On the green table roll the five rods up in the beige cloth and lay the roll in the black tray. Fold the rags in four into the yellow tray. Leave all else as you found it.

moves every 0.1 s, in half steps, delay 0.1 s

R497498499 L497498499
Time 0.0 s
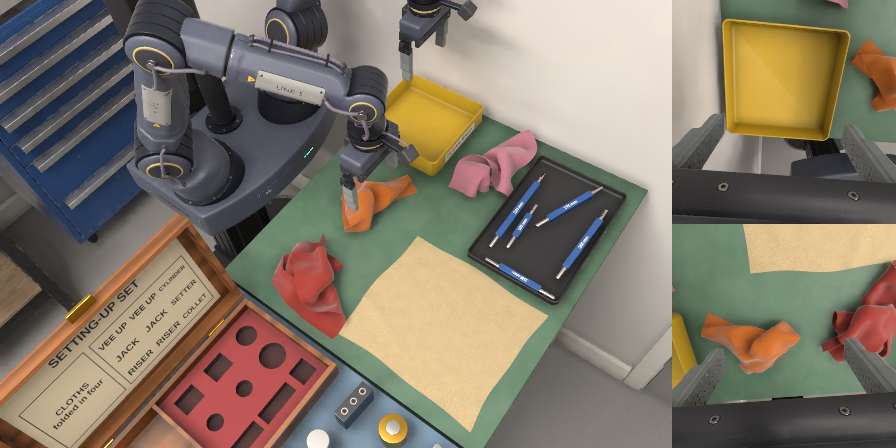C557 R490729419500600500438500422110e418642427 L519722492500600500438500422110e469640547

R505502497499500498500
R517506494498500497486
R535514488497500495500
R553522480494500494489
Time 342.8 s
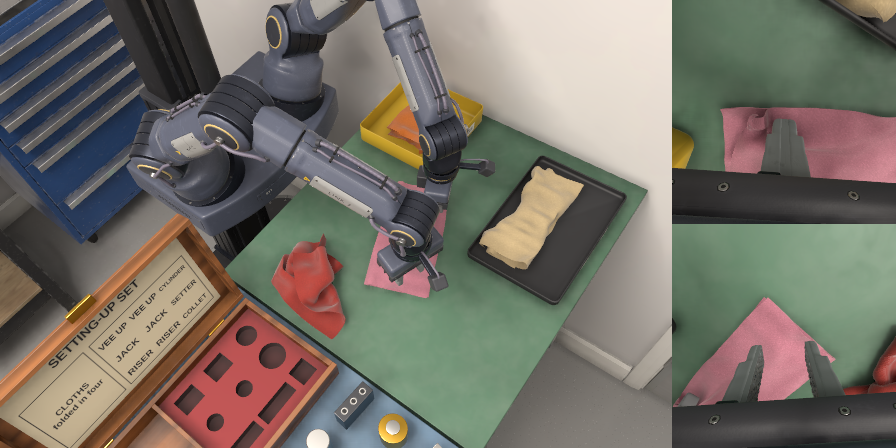C557 R504758387498599512417505445038e441664409 L523773433500600502474502404000e499661485

R485502507497468495500 L498508501
R485500507497466495500
R485500507498466497500 L499502503
R487500506497466495500
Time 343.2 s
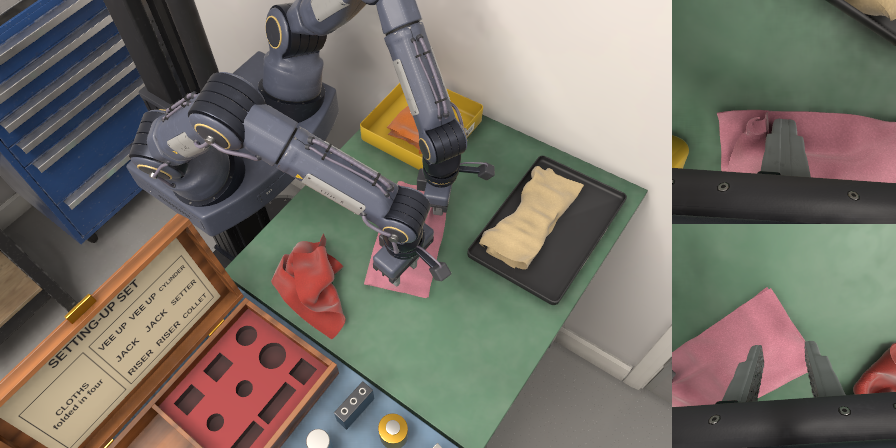C557 R502758388499600510432507427038e438662408 L523775433500600502474502404000e499662484

R487500506497466495500
R487500506497466495500
R486502508500466496500
R487500506499468494500
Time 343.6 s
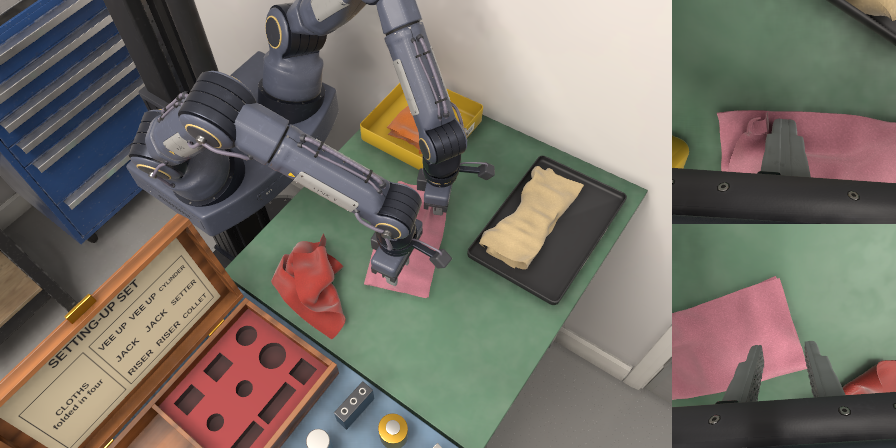C557 R499759389500600508452507412038e435660407 L523775434500600502474502404000e499662484

R490500506497472495506
R491500505498478497500
R493500504499484498500
hold
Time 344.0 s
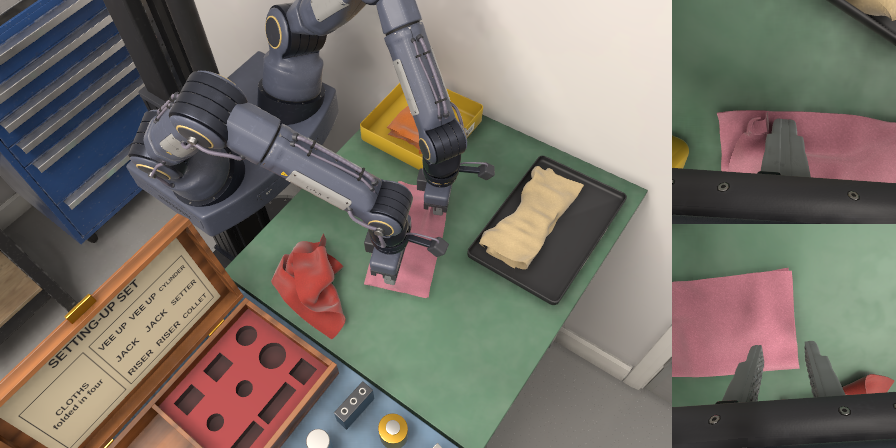C557 R498759390502600507471507405041e433659406 L523775434500600502474502404000e499662484

hold
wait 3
L500498504500500500510
L501498506500500500514
L501498509
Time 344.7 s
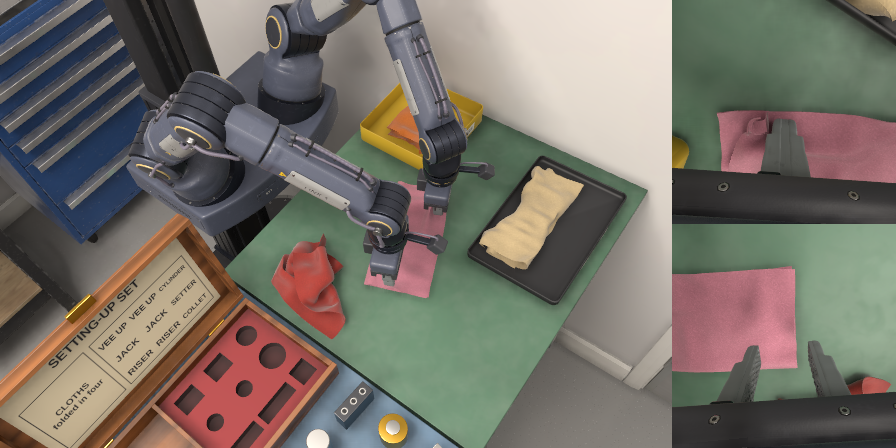C557 R497759390502600507474507404044e432659405 L523775434500600502474502404000e499662484

L501498509500500500521
L501498509
L502500508499500498506
L501500509
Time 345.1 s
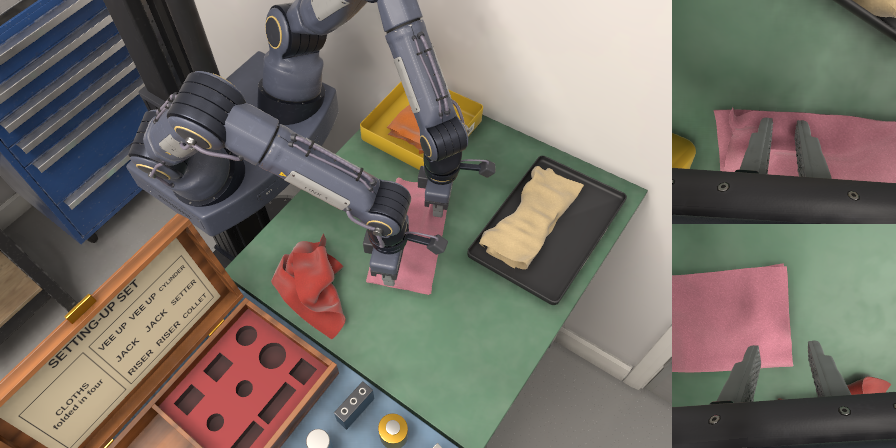C557 R497759390502600507474507404044e432659405 L524775435500600502474502404021e500662485

L501498509500500500507
L501498509
L500500507500500500506
L499500510
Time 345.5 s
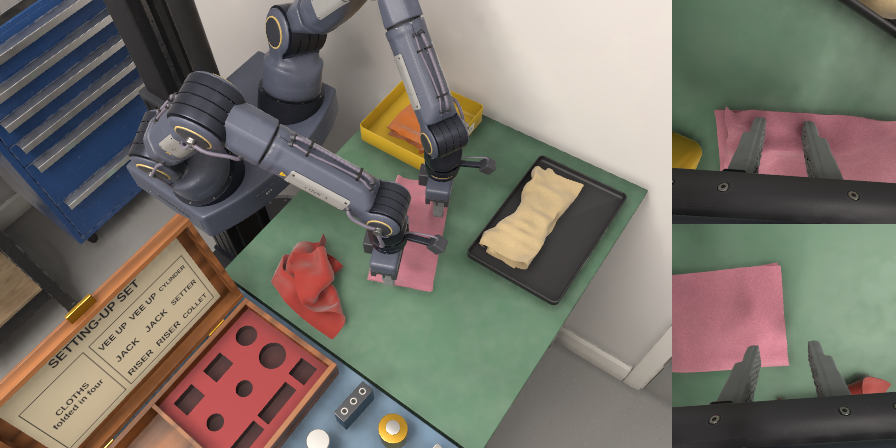C557 R497759390502600507474507404044e432659405 L525775437501600502474502404039e500661487

L501498509500500500506
L501498509
L501498509500500500506
L501498509
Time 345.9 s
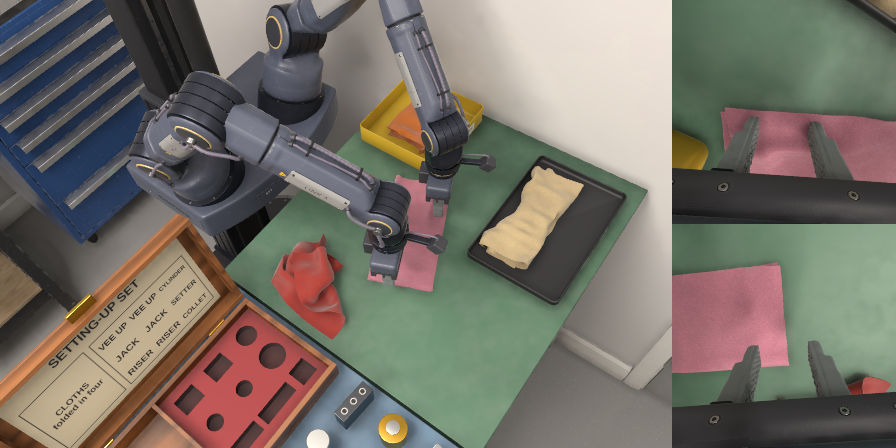C557 R497759390502600507474507404044e432659405 L525775438501600502474502404046e500661487

L502498508500500500506
L501500509
L500500507
L499498505
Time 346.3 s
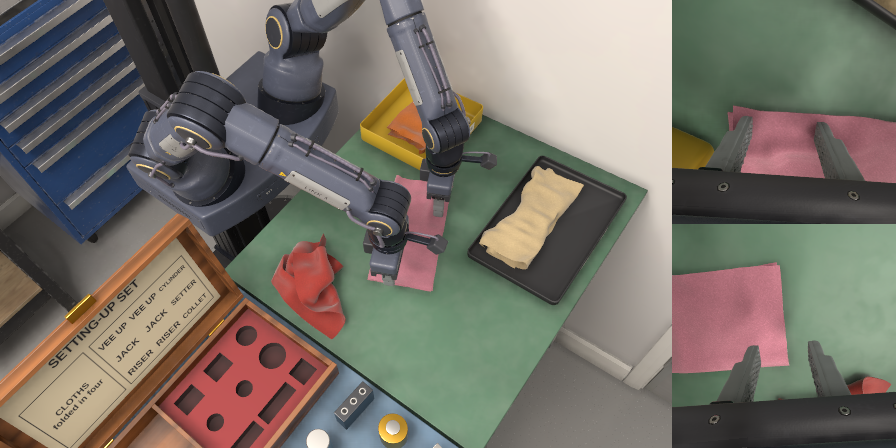C557 R497759390502600507474507404044e432659405 L525775440500600502474502404058e500660488

L499498503
hold
hold
L498494501
L498488501
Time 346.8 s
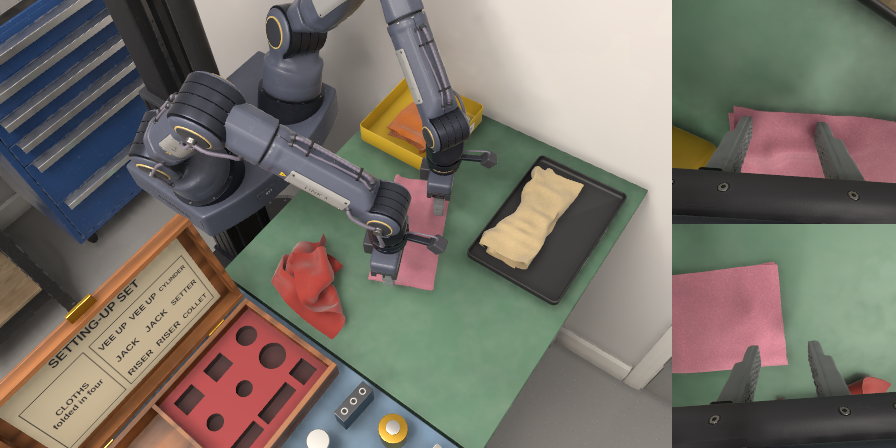C557 R497759390502600507474507404044e432659405 L525775440500600502474502404058e500660489

L499478503
L501468506
L509458511
L518450517500500500493
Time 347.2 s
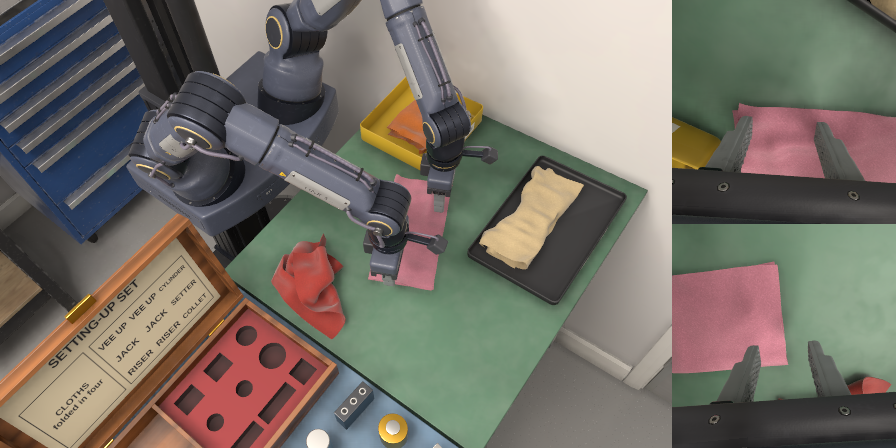C557 R497759390502600507474507404044e432659405 L526770441501600502474502404058e499657492

L531440528
L538434536498500501488e503482552
L542432538
L544430539
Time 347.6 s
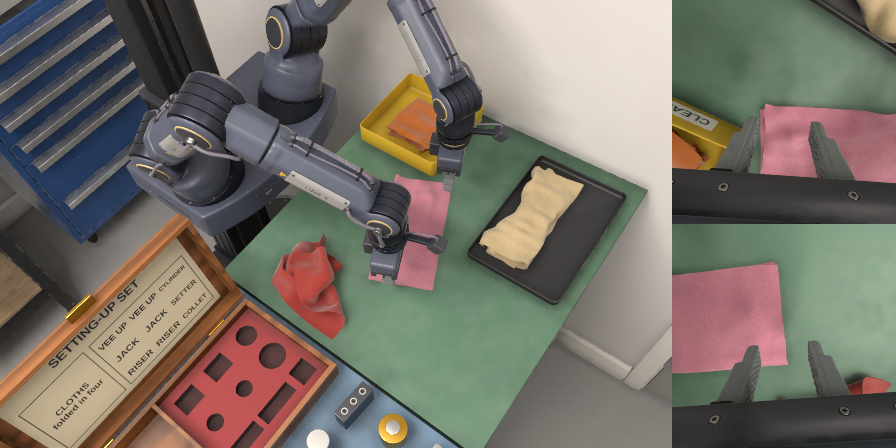C557 R497759390502600507474507404044e432659405 L531759446500600502474502404046e499654499

L543434537498500501500
L539440533497500499494
L530452526
L518468517
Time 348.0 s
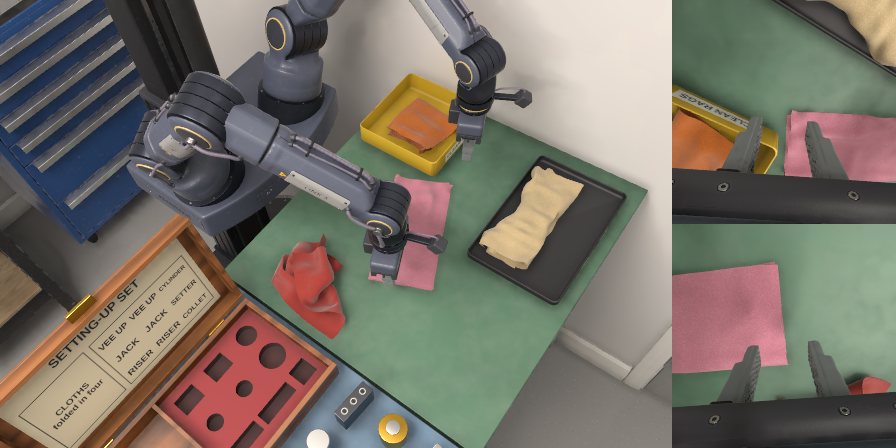C557 R497759390502600507474507404044e432659405 L541745453500600500474500404040e497650509

L508486509
L502494503
hold
hold
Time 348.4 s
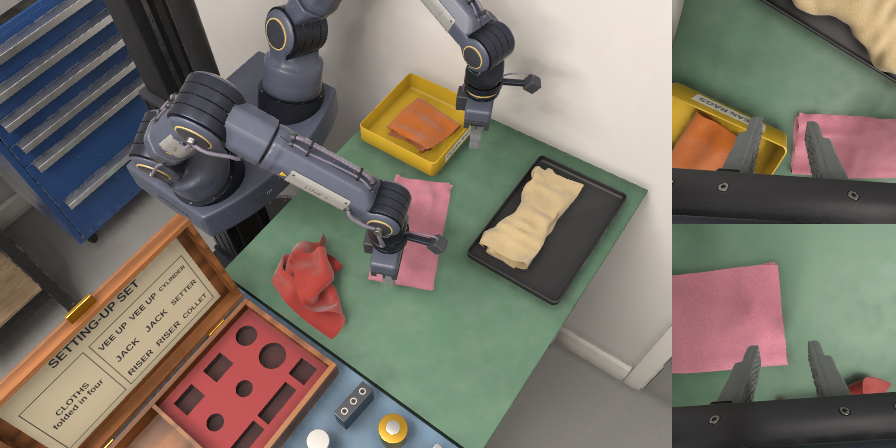C557 R497759390502600507474507404044e432659405 L543742455500600500474500404040e497650510

R499504503 L503498501
R501510506 L511496498
R505520509500498500500 L520494495
R509526511 L528494492
R510532513500498500500 L534494491
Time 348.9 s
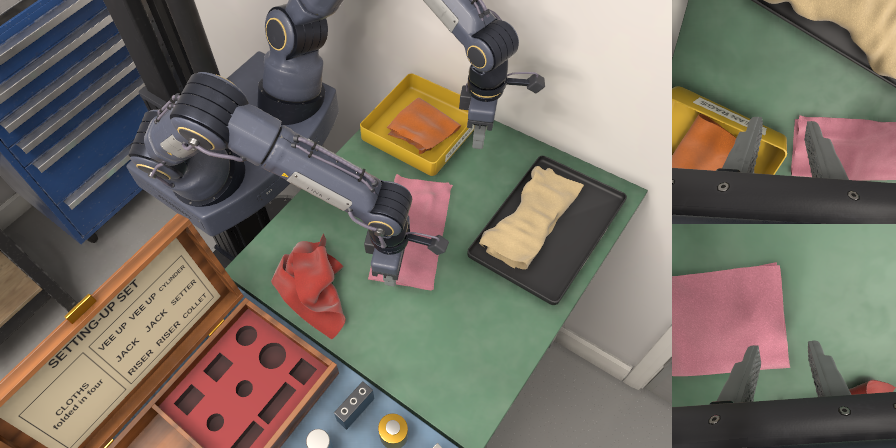C557 R498762391502600507475507404044e435661405 L546741454500600500474500404040e499652509

R511534514497498499500 L536492490
R508534514 L538490489
R507532512500498500495 L538490489
R505528509500498500500 L538492489
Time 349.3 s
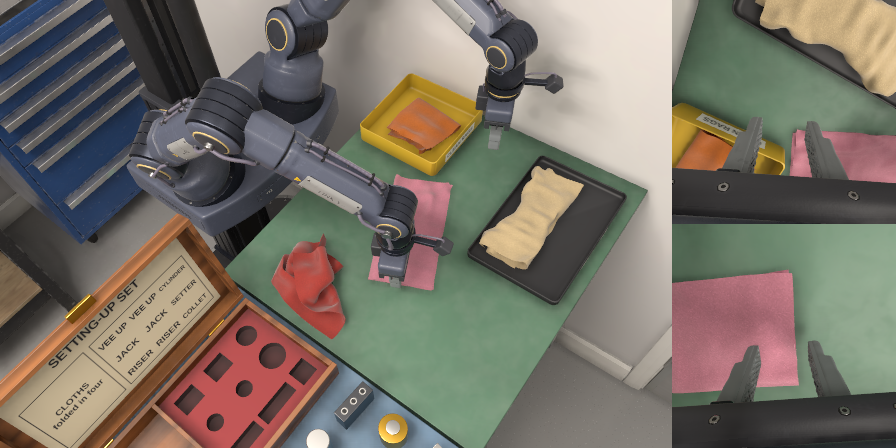C557 R500769394502600506476506403044e438663406 L553740452500600500474500404040e502654506

R506522506 L536492490500500500500
R500518504 L533492492
R498514501 L525494494
R497510499 L516496495
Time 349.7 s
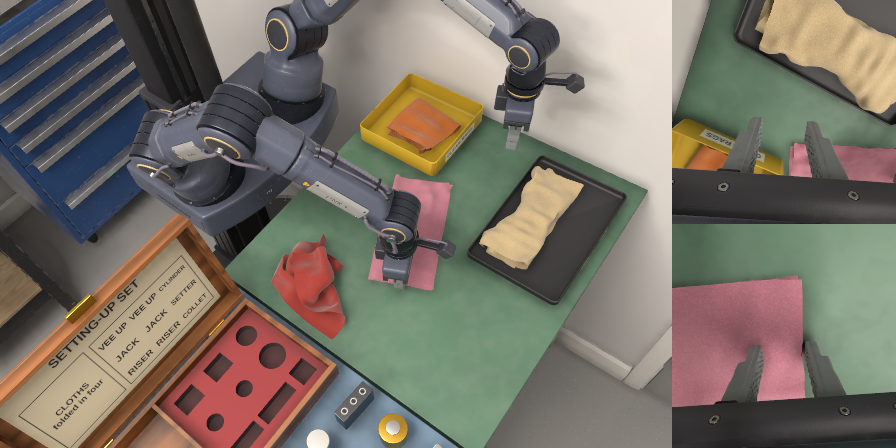C557 R502774395501600506477506403039e441666406 L561739450500600500474500404040e506659502

R498506501 L508498498
R498502501
hold
L498498501
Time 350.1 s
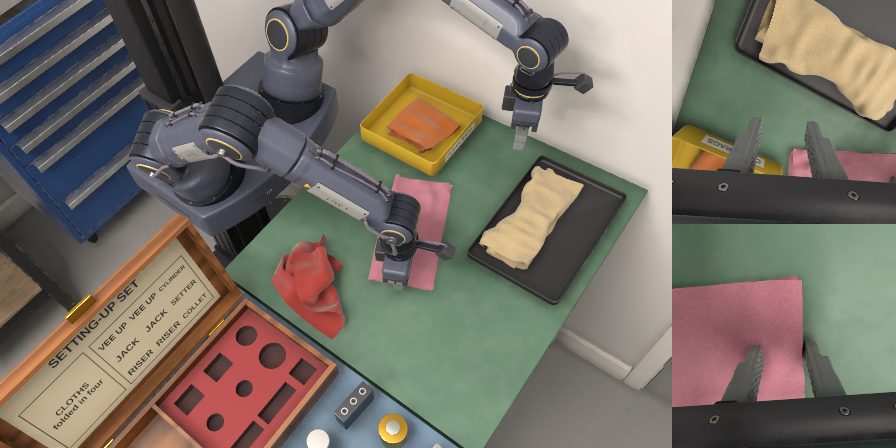C557 R502775395502600506477506403039e441666406 L564738449500600500474500404040e507660501

hold
R498502501502500499496
R499502503
R499502505500500500492
hold
R500502507502500499487
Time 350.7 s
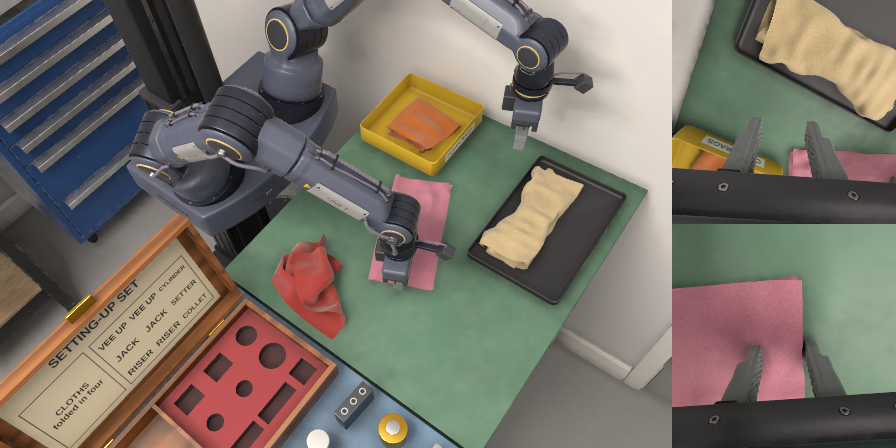C557 R502775395502600505476506403039e441666406 L564738449500600500474500404040e507660501

R501502509
R499502510502500499494
hold
R498500508500500500496
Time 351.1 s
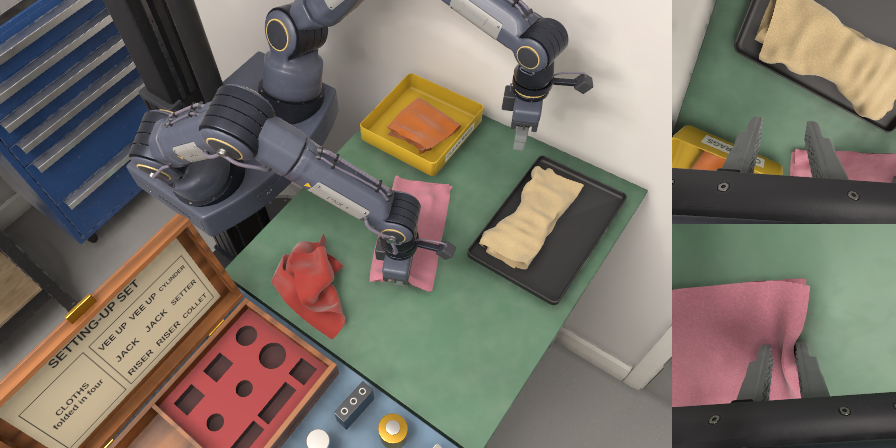C557 R502775396502600506476506403021e442666406 L563738449500600500474500404040e507660501

R500500507
R500500507500500500495
hold
R499500505500498500496
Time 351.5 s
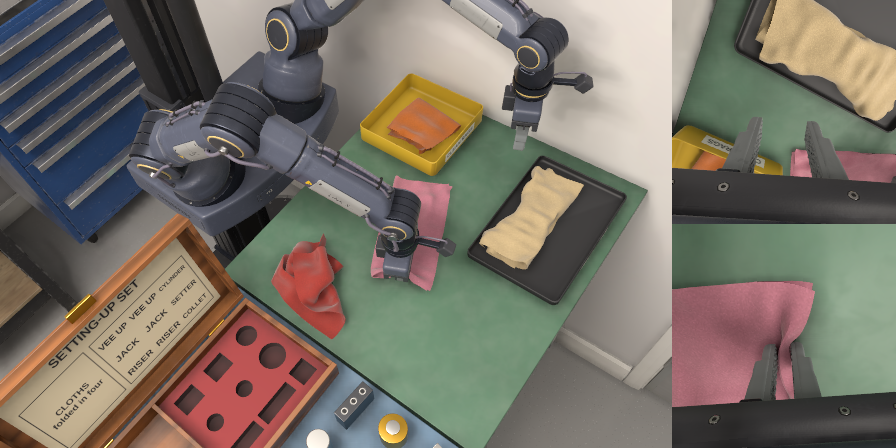C557 R502775397502600506476506403013e442666407 L564738450500600500474500404040e507660501

R499500505
R500500507500500500500
R500500507
R499500505500500500494
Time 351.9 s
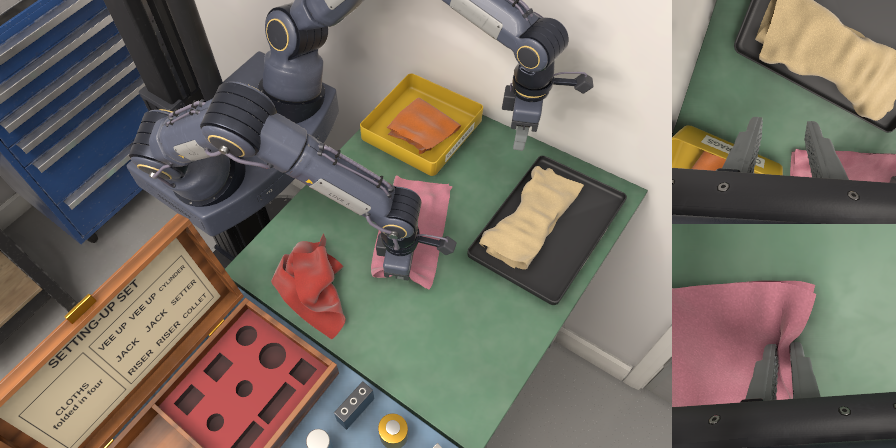C557 R502775398502600506477506403012e442666407 L564738449500600500474500404040e507660501

R499500505500500500494
R499500505500500500495
hold
hold
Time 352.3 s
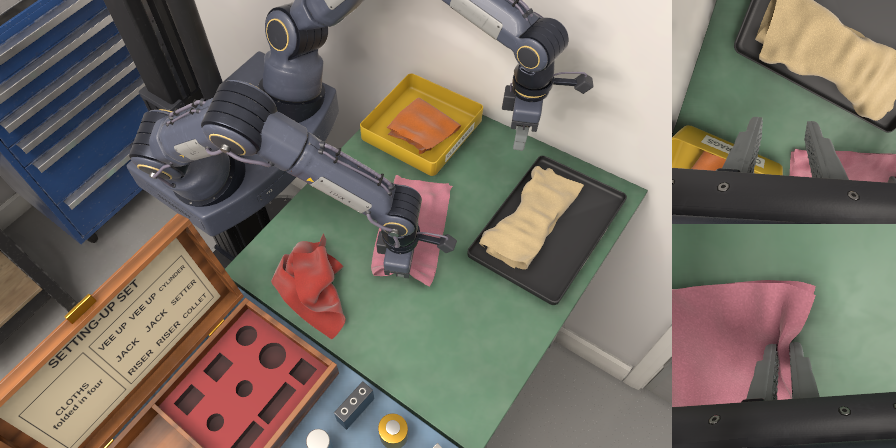C557 R502775399502600506477506403010e442666407 L564738449500600500474500404040e507660501

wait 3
R498498501
R498494501
R499490503
R500484504498500501500
R500478507
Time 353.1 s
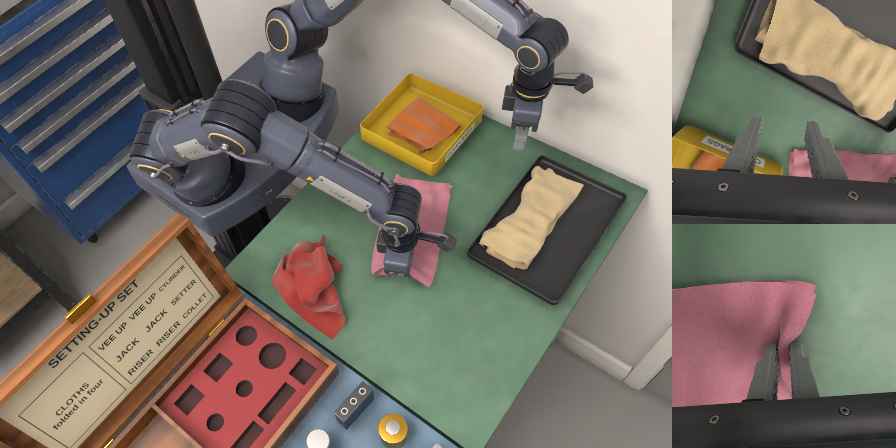C557 R502774399502600506477506403010e442666408 L564738449500600500474500404040e507660501

R501472509496500500500
R501468513493500500500
R502466515494500501500
R501466518494500501500
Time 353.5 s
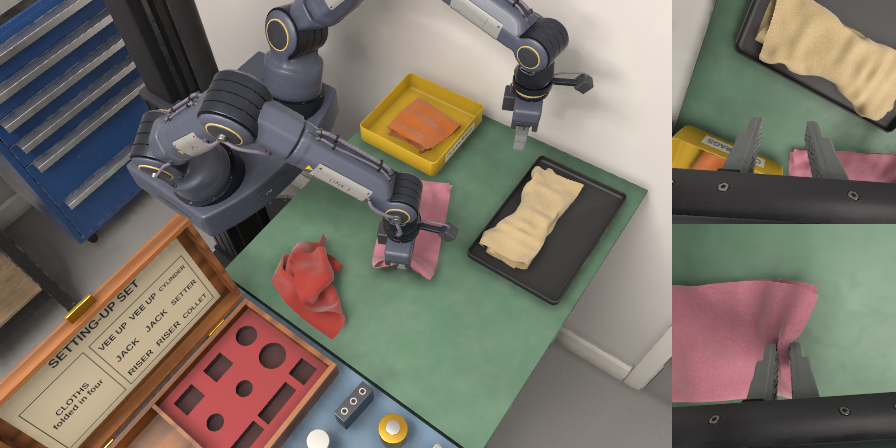C557 R503769401501600503477503403010e441663411 L564738449500600500474500404040e507660501

R502466520492500502500
R505466527492500502500
R505466532492500502500
R506468534492500502500
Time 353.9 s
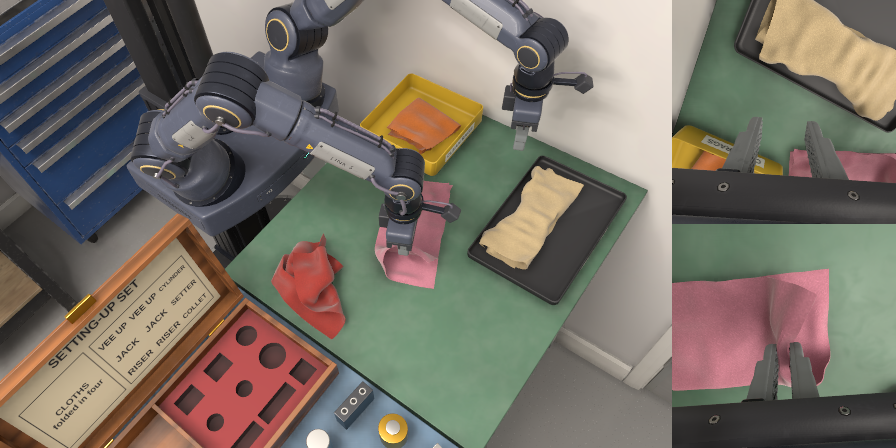C557 R504763405500600498477498403010e440659416 L564738449500600500474500404040e507660501

R507472535492500502500
R507476538492500502500
R506482541491500501500
R507486543493500500500
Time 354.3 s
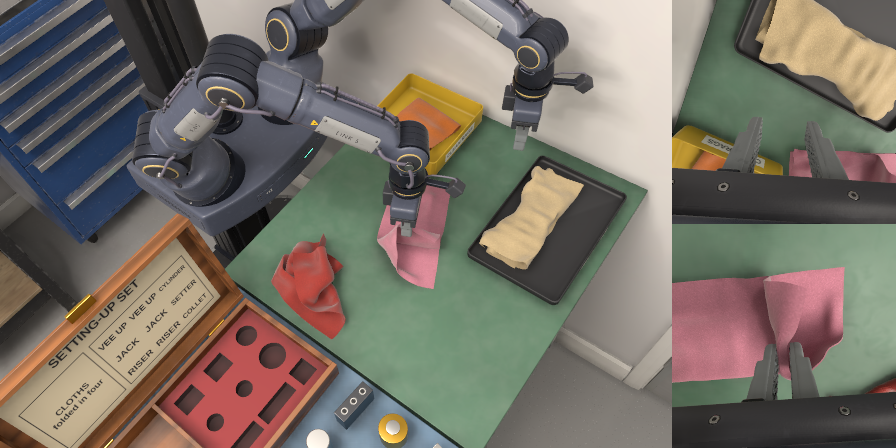C557 R506757413498600492477492403010e441657423 L564738450500600500474500404040e507660501

R508488544494500501500
R510492543494500501500
R509498546494500501500
R508506544494500501500
